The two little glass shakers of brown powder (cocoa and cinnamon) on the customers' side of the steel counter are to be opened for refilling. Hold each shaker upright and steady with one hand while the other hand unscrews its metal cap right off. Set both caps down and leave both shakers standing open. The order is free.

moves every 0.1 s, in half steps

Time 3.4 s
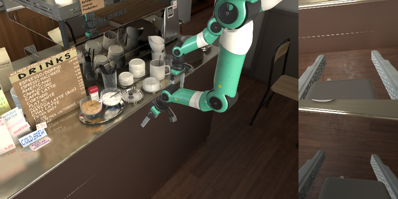C537 R537716553500600500567500574080e576612534 L498715490464588532567500574080e562637433

hold
R494502502502500504500 L507500486498504504500
R484506509504500510496 L518502463494512508495
R478516509509498518500e533538484 L533502436487524515500
R480526507511494523495 L548502418481538521497
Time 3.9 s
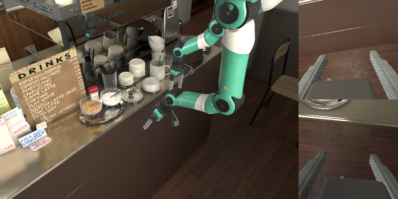C537 R535718554493600503566502575073e578613533 L502715483462587531573508568072e567637429

R484530503515490529500 L561500405471554527500
R482524505518490531495 L575498398464568532496
R482514505520494535500 L581496404456578532500
R482502505520496539494 L584494410451582530500
R490492502522496543500 L582494420451586528500
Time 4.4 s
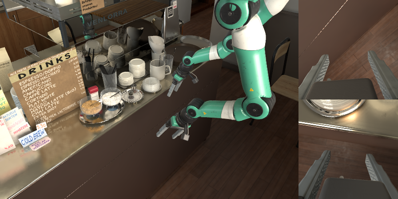C537 R531721555468593515561508579061e594628524 L519714461458587527591540513068e586630416

R492480502524494545494 L582494426451586526495
R496468500526492545500 L585494434451588522500e567456469
R496456500528490543496 L585496438451588520496e556454463
R498450500530490541500 L589496437451588514500e563452481
R498448502530490539496 L595494433451588512495
